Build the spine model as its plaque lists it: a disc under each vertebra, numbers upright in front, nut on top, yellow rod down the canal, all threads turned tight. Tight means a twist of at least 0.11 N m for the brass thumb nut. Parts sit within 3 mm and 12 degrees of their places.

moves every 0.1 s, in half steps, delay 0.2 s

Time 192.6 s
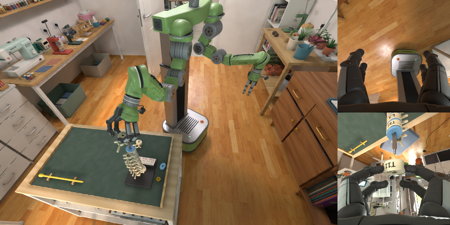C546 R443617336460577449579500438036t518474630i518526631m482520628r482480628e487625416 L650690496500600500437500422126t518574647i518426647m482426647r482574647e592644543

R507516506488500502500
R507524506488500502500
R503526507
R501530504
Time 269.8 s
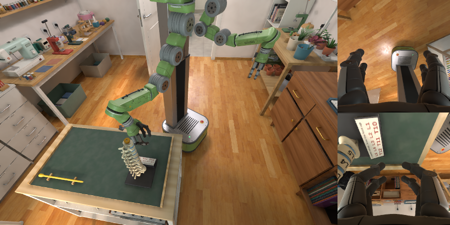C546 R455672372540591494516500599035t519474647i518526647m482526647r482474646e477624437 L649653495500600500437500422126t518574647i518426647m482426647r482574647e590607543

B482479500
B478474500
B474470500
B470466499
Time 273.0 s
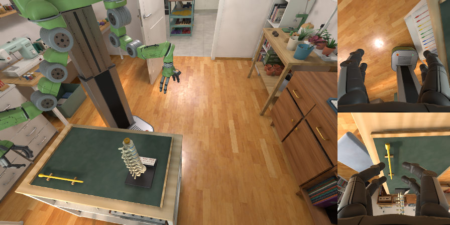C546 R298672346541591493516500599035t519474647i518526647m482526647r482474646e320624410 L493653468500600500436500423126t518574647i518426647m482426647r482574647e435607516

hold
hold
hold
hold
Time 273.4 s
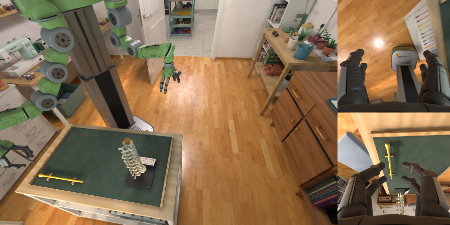C546 R298673346541591493516500599035t519474647i518526647m482526647r482474646e320624410 L492653468500600500436500423126t518574647i518426647m482426647r482574647e435607516

hold
R501502502 L501504502
R499514503e499514498 L499514503e500516500
R499530503e500532500 L499530503e500532500
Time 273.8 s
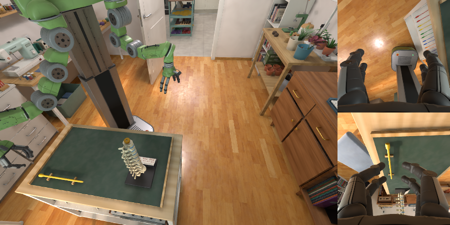C546 R298673346541591493516500599035t519474647i518526647m482526647r482474646e320624410 L493653468500600500436500423126t518574647i518426647m482426647r482574647e435607516

R499542503e500542500 L499544503e500542500
R501548502e500542500 L501550502e498546501
R501544502e500542500 L501546504e498544501
R500542504e500542500 L500544504e500544500
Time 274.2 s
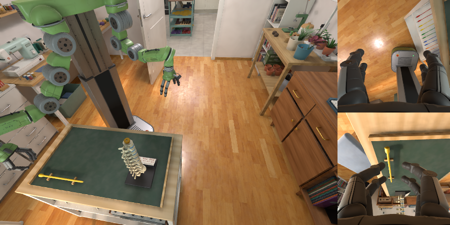C546 R298682346541591493516500599035t519474647i518526647m482526647r482474646e320632410 L492663468500600500436500423126t518574647i518426647m482426647r482574647e435615516

R499536503e500540500 L499538503e500540500
R499524503e499538498 L499526503e502532499
hold
hold
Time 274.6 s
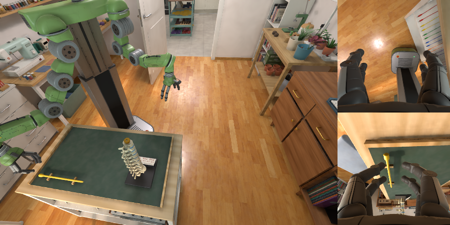C546 R298690346541591493516500599035t519474647i518526647m482526647r482474646e320641410 L492671468500600500436500423126t518574647i518426647m482426647r482574647e435624516

hold
R501500504
hold
R502502499
R509514490
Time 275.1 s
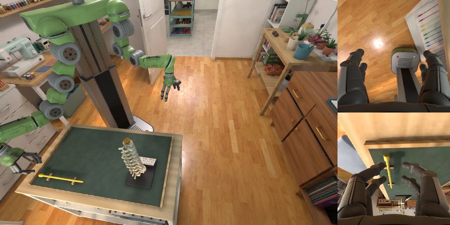C546 R298690346541591493516500599035t519474647i518526647m482526647r482474646e320642410 L492671468500600500436500423126t518574647i518426647m482426647r482574647e435624516

R514522482
R514522482
R511518485
R505508492498502501500
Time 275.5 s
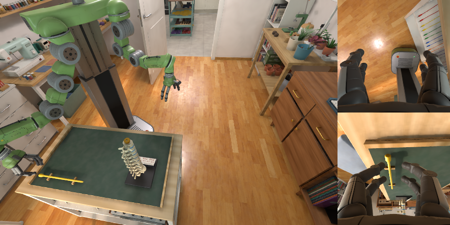C546 R300694343541591494516499599036t519474647i518526647m482526647r482474646e321641408 L492671468500600500436500423126t518574647i518426647m482426647r482574647e435624516

hold
R501498504
hold
hold
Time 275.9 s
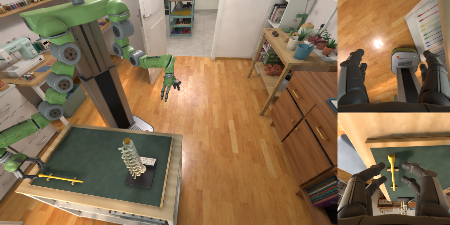C546 R301696341540591493517500599036t519474647i518526647m482526647r482474646e321641408 L492671468500600500436500423126t518574647i518426647m482426647r482574647e435624516

hold
hold
R504512499t500504500i500496500m500496500r500503500
R507526495500498500500t500503499i500496499m500496499
R507532495t500509497i500488496m500488496r500511497
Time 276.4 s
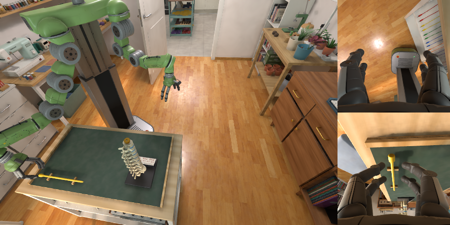C546 R302697340541591493517500599034t519475647i518526647m482525647r482474646e322641407 L492671468500600500436500423126t518574647i518426647m482426647r482574647e435624516

R503532497t500501500i500498500m500499500r500502500
R503524501t500505499i500494499m500494499r500506499
R501514502t500497502i500504502m500504502r500497502
Rt500498501
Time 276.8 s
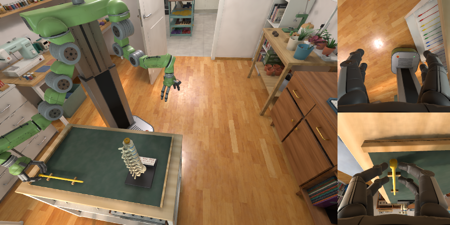C546 R303704339541591494516500599023t519480646i518519646m482519645r482480645e322640406 L492671468500600500436500423126t518574647i518426647m482426647r482574647e435624516

hold
hold
Rt500505500i500496500m500496500r500505500
hold
Rt500505500i500495500r500505500
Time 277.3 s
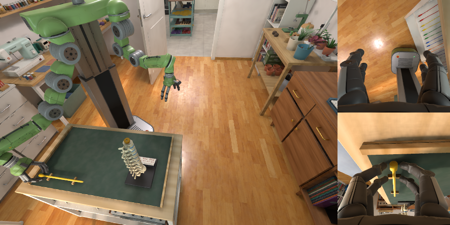C546 R303705339541591493516500599027t519478647i518522646m482521646r482478647e322640406 L492671468500600500436500423126t518574647i518426647m482426647r482574647e435624516

Rt500505500i500495500m500496500r500505500
Rt500505500i500495500m500496500r500505500
Rt500505500i500495500m500496500r500505500
Rt500500499i500500499m500496501r500505500
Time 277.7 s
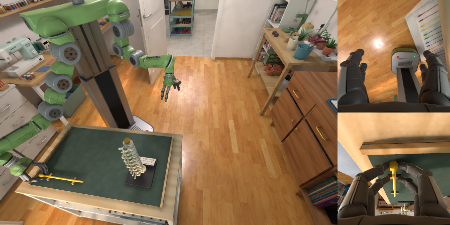C546 R303705339540591493516500599015t519485647i518516647m482516646r482485647e322640406 L492671468500600500436500423126t518574647i518426647m482426647r482574647e435624516

Rt500499499i500500499m500496500r500505500
Rm500495500r500505500
Rm500494500r500506500
Rm500495500r500505500
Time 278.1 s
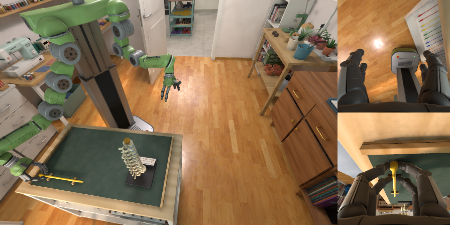C546 R303705339540591493516500599016t519485647i518517646m482512647r482490647e322640406 L492671468500600500436500423126t518574647i518426647m482426647r482574647e435624516

Rm500495500
Rt500505498i500492497m500493496r500508496
Rt500515494i500479491m500479488r500521488
Rt500523488i500468482m500469478r500532477
Rt500524487i500466481m500467477r500533476
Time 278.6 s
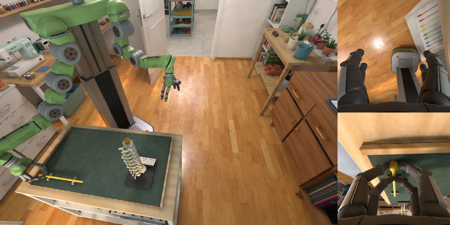C546 R303705339541591493516500599013t519485646i518515646m482507647r482495647e322640406 L492671468500600500436500423126t518574647i518426647m482426647r482574647e435624516

Rr500533477
hold
hold
R501486502500500506500
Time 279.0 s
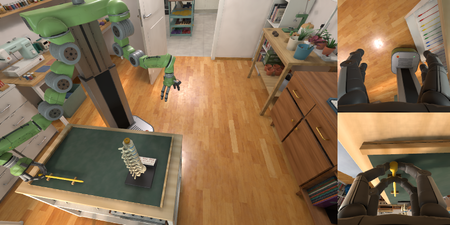C546 R303705339541591493516500599010t519487645i518514645m482506645r482496646e322640406 L492671468500600500436500423126t518574647i518426647m482426647r482574647e435624516

R503474501502500510500
R505460502501500515500
R509446501503500520500
R515428501506500528500
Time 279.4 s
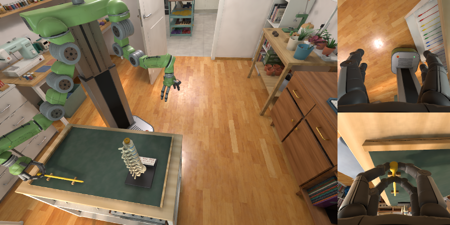C546 R303700339534594494516500599010t519488645i518514645m482505645r482496646e324642407 L492671468500600500436500423126t518574647i518426647m482426647r482574647e435624516

R521416499506500532500
R520428497504500528500
R516446498503500520500
R515456499504500516500
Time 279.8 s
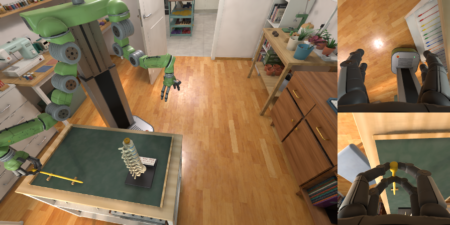C546 R307683339511599497517501599010t519488645i518514645m482505645r482496646e331644407 L493671468500600500436500423126t518574647i518426647m482426647r482574647e435624516

R515458499504498516500
R516460498504498516500t500520490i500469483m500471481r500530480
R523448498505500519500t500517492i500473487m500475485r500526484
R533430498505500526500t500510496i500482493m500483492r500518491
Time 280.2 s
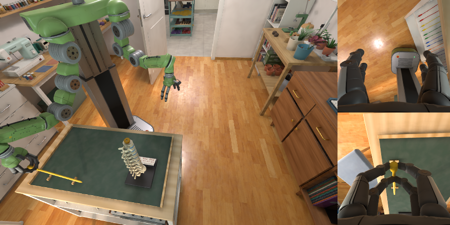C546 R309676338501600499516501599010t519488645i518514645m482505645r482496646e336641405 L492671468500600500436500423126t518574647i518426647m482426647r482574647e435624516

R544416496505500530500r500517491
R553406493505500535500t499513494i500479490m500480489r500521488
R558402491506500538500t499516493i500475488m500476486r500524485
R558410491505500536500t500519491i500472485m500473483r500528482
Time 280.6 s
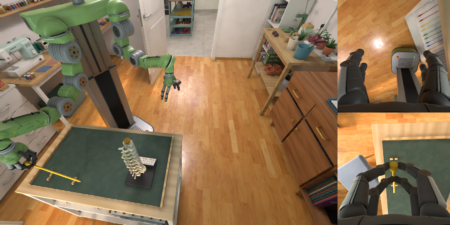C546 R318659337478597504516500599011t519487646i518514646m482506646r482496646e345627404 L492671468500600500436500423126t518574647i518426647m482426647r482574647e435624516

R553424493505500530500t500517492i500474487m500475485r500526484
R544438492503498518500t500511496i500483493m500484492r500517491
R537450486501496508500t500510496i500484493m500485492r500516492
R542466465501490508500
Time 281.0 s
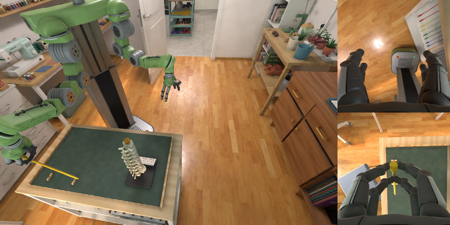C546 R329642335457590507516500599011t518487646i518514646m482506646r482496646e355612403 L493671468500600500436500423126t518574647i518426647m482426647r482574647e434624516

R555480443502484510500
R569478429501476515500t500512495i500483492m500483491r500518490
R581468426499470520500t500514494i500479490m500479489r500521488
R585452436497468520500t500517492i500476488m500476486r500524485
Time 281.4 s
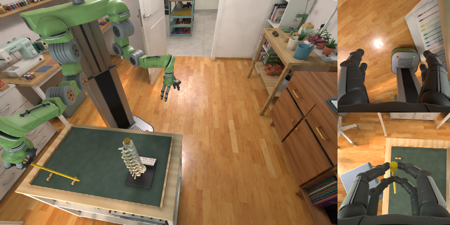C546 R343635321447585502501499600011t518487646i518514646m482506646r482496646e363608393 L492671468500600500436500423126t518574647i518426647m482426647r482574647e434624516

R585436448495468521500t500519491i500472486m500473484r500527483
R583424460494468519500t500521489i500469483m500470481r500530480
R584418468494470517500t500523487i500466480m500467478r500533477
R583414477494472517500
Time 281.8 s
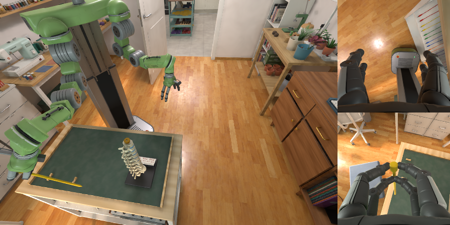C546 R359623309437577488481499598010t518487646i518514646m482506645r482496646e377604386 L493671468500600500436500423126t518574647i518426647m482426647r482574647e434624516

R584412485494472517500t500523488
R584410491493472515500t500520490i500469483m500471481r500530480
R583408498492474514500t500514494i500478489m500479488r500522487
R584408507492476514500t500509497i500484494m500485493r500516492
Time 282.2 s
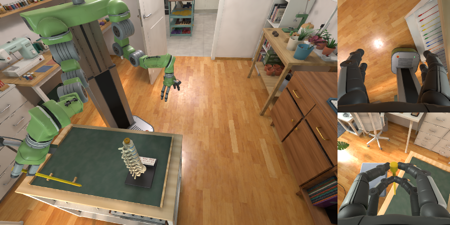C546 R378604304432567471461500592010t518488645i518514646m482505645r482496646e389595385 L492671468500600500436500423126t518574647i518426647m482426647r482574647e434624516

R584410513492478514500
R584412519492480512500t500510496r500516492
R586412525492480512500
R589418532491480510500
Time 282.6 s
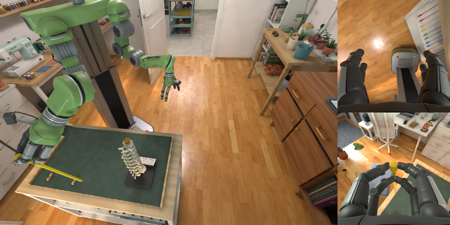C546 R396584306431558457446500584011t518486646i518514646m482506646r482496646e400585389 L492671468500600500436500423126t518574647i518426647m482426647r482574647e434624516

R590422541491480510500
R591430549491482510500
R592438557492484507500
R595448564494484507500e537438557 Le503502497
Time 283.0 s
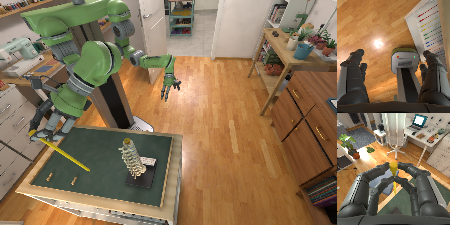C546 R417567313434550443435500576011t518486646i518514646m482506646r482496646e411575397 L493671468500600500436500423126t518574647i518426647m482426647r482574647e434624516

R595458569494486507500
R589470571493488505500
R582482569495490504500
R561488554497494503500
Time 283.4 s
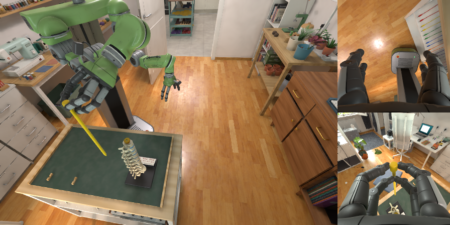C546 R438558327439544434427500568011t518486646i518514646m482506646r482496646e420565408 L493671468500600500436500423126t518574647i518426647m482426647r482574647e434625516

R539492534498496501500
R515498516t500512495i499483492m500483491r500518490
R500500504i499483492
R494500500500500500500i499483492
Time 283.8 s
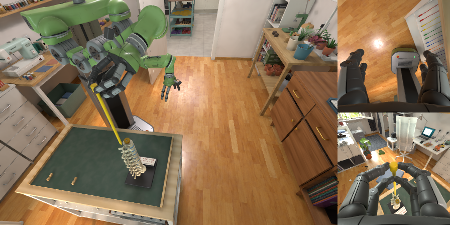C546 R449556336441542431424500566011t518486646i518514646m482506646r482496646e424561414 L493671468500600500436500423126t518574647i518426647m482426647r482574647e434625516

Ri499483493
hold
hold
hold
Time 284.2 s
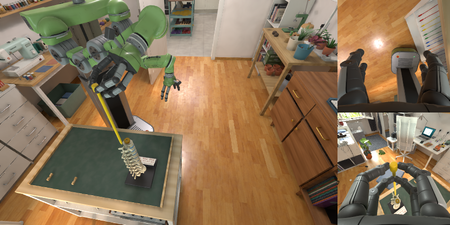C546 R448556336441542431424500566011t518486646i518514646m482506646r482496646e424561414 L493671468500600500436500423126t518574647i518426647m482426647r482574647e434625516

hold
hold
R492500501
hold
Ri499483492
